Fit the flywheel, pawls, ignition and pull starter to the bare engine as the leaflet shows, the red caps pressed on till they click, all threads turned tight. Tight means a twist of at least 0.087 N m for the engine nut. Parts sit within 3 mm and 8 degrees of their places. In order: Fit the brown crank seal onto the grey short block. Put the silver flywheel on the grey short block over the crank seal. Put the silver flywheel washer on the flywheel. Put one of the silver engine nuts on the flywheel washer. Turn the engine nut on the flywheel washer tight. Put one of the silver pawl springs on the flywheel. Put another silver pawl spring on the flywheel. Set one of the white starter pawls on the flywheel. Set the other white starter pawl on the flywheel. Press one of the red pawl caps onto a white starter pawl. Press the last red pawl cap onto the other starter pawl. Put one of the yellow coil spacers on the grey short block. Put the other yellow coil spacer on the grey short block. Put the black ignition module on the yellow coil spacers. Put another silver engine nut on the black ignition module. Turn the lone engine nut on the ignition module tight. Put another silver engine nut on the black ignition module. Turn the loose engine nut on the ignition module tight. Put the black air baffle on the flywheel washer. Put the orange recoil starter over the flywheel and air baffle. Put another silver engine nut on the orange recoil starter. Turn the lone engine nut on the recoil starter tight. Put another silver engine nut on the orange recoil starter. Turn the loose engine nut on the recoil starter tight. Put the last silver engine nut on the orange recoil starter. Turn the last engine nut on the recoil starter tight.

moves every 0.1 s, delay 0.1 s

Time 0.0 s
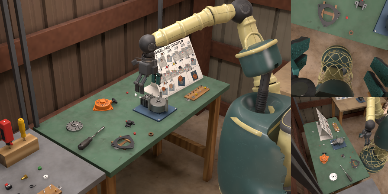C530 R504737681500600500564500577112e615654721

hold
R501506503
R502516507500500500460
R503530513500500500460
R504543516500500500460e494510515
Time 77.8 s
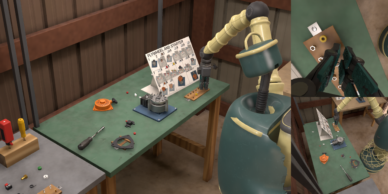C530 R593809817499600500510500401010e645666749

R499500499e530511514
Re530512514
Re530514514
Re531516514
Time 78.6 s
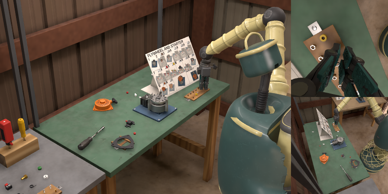C530 R593808817499600500510500401010e672677761

Re529526515
Re522522512
hold
hold
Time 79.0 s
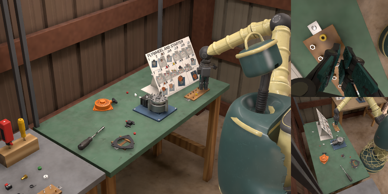C530 R594808817499600500510500401010e684688767

R499499499500499500500
hold
hold
R497490497
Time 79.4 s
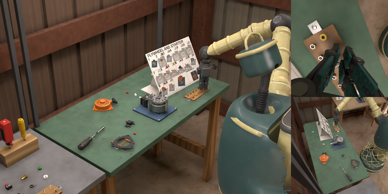C530 R593808817499600500511500401010e684688767

R492478493500498500500e500492494
R481469485500496500500e495488492
R471467477500495499500e487484491
R462468472500494499500e480483491
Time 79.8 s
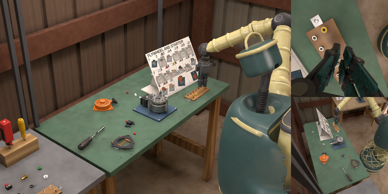C530 R590800814499600500514500401010e684685765

R458471468500493500500e476484491
R456475466500491501500e473486492
R456479465499491501500e471488493
R455481465499491500500e469489494
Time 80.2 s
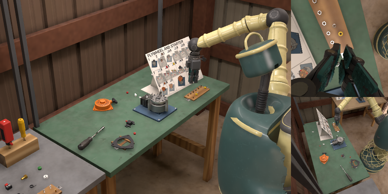C530 R572788800500600501525501403010e673677761

R454483465499491500500e467491495
R453486464500491501500e465492494
R452488464500491501500e464493493
R453491464499492501500e462494492
